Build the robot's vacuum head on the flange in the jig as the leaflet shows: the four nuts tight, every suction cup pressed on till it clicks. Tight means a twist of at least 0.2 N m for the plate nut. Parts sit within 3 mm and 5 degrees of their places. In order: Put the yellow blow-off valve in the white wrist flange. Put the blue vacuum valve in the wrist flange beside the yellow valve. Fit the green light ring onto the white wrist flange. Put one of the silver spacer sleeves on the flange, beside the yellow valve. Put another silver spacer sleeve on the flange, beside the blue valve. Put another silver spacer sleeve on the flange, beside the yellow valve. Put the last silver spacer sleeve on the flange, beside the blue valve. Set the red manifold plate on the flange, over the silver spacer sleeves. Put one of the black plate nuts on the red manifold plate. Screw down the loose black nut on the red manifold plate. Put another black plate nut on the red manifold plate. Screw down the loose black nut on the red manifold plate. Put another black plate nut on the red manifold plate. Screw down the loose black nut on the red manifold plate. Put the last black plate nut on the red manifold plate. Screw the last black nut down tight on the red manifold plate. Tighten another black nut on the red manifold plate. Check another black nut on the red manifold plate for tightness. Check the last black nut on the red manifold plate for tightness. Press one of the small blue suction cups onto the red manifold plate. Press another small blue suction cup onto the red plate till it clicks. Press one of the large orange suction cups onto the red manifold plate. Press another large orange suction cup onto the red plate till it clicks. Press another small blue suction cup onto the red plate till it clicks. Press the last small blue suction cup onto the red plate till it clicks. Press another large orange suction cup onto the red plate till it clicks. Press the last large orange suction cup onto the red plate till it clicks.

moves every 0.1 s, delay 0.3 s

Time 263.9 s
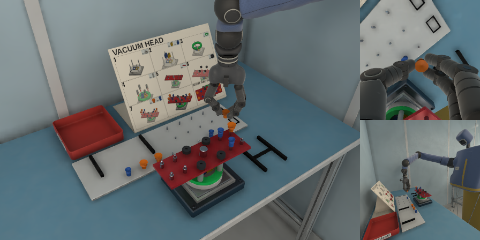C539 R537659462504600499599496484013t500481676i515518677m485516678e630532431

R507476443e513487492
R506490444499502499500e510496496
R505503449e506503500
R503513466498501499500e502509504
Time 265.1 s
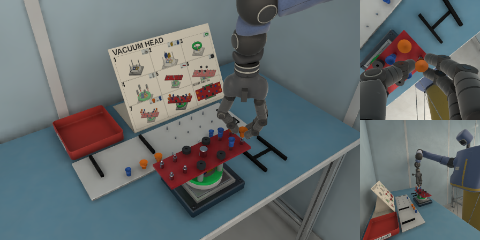C539 R542646421505600499598495479013t500481676i515518677m485516678e639523426

R500501498501500502500
R500503497502500503500
R501503498502500502500
R500503499
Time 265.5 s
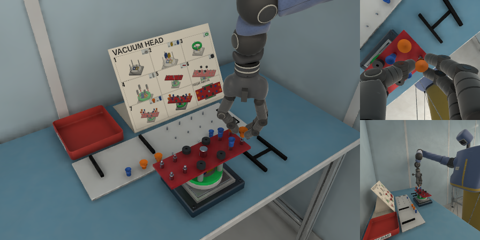C539 R542646421505600499598495479013t500481676i515518677m485516678e639523426

R499504499
R499504498
R499504498
R499503498
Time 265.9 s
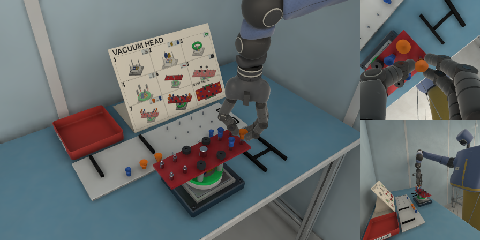C539 R543648421502600501598498479013t500481676i515518677m485516678e642524426

R499503499
R499504499
R500498498
hold
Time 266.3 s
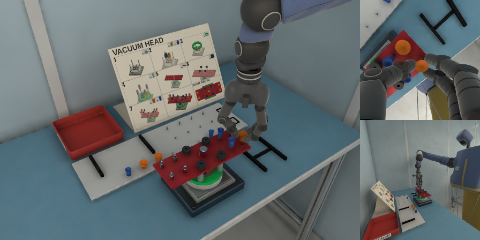C539 R543649421502600501598498479013t500482675i515518677m485516678e641526427

hold
hold
hold
R499498499
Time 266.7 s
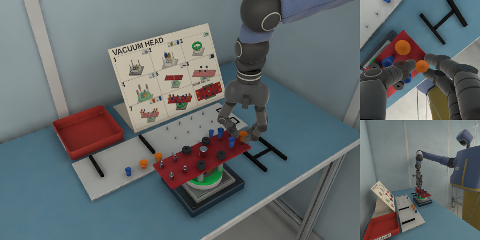C539 R543650421502600501598498479012t500482675i515517677m485516677e641526427

Rt500505499i500496499m500496499
R499497498t500501500i500499500m500499500
Rt500499500i500501500m500501500
Rt500498500i500502500m500502500
Rt500498499i500502499m500502499
hold
Rt500499500
Rt500501500
hold
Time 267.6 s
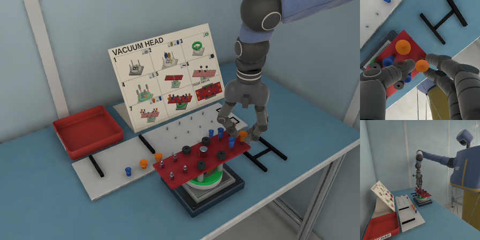C539 R543649420502600501598498479018t500479675i515521678m485518678e641526427

hold
R499489500t500497501i500501500m500501500
R498479503t500501500i500498500m500499500
R492476515500496500500t500505499i500495499m500495499
R485480530500492499500t500508497i500494498m500493498e489491499
R478491542500490499500t500507498i500494499m500494499e478495502
R475503549500488499500t500497502i500502501m500502501e472502506
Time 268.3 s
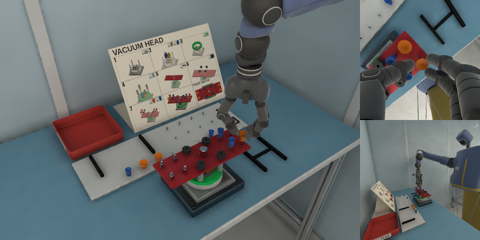C539 R542645421502600501598498479019t500478676i515521677m485520677e642524426

R476516549500488499500t500494503i500503502m500505502e468509509
R478526546500489499500
R482539538500490499500
R486546531501492500500
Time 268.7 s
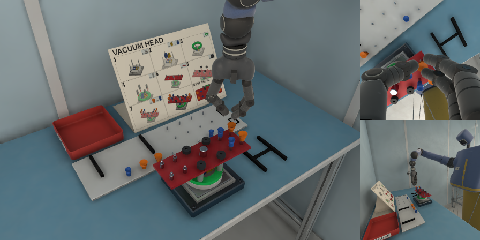C539 R534641438503600500600497493007t500485674i515516676m485514676e633522427

R491550520502495501500
R494547512502497501500e486529510
R497537504e489522507
R498524500
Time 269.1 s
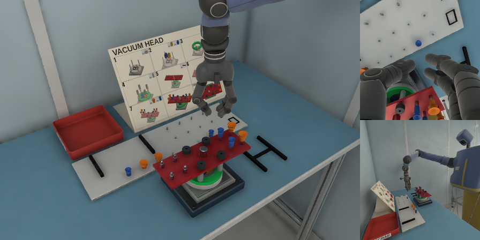C539 R526657456506600499600495508016t500480676i515518678m485518678e619530431

R500511498
hold
hold
hold
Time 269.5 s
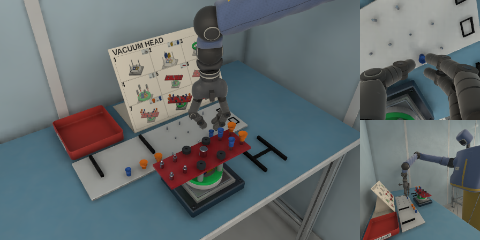C539 R524673460505600500599495511016t500480676i515519678m485518678e614539434

R500504499
R501508499
R501511499
R501510499500499500500t500504500i500496500m500496500
